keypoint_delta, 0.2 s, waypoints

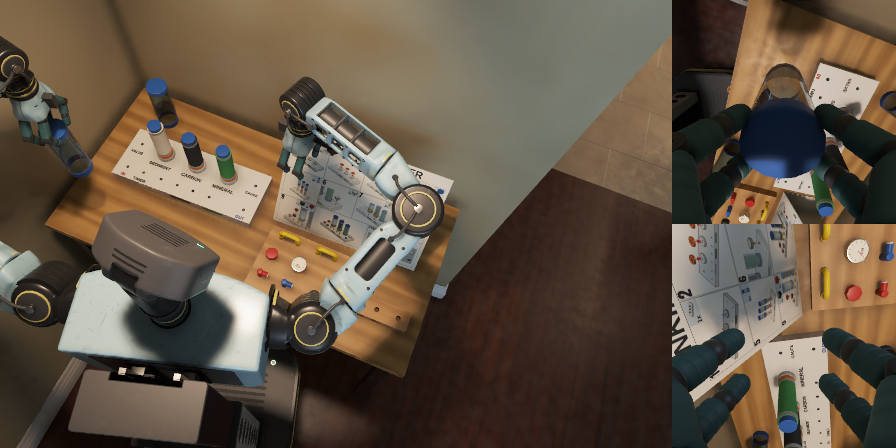R -5 1009 620, 0 100 1, -47 1 -88, 51, tips 19 -34 131, 19 33 131, -19 34 131, -19 -33 131. L -537 958 640, 0 100 0, 7 0 100, 40, tips 19 27 130, 19 -29 131, -19 -28 131, -19 26 131. Base. Camera 1322, 7 91 42, 100 -8 0

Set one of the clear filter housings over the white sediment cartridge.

R501502503501500505496500498t500500500i500501500m500498500r500501500 L501502505498499484500499513t499479493i500532488m500532487r500469487 B524506446
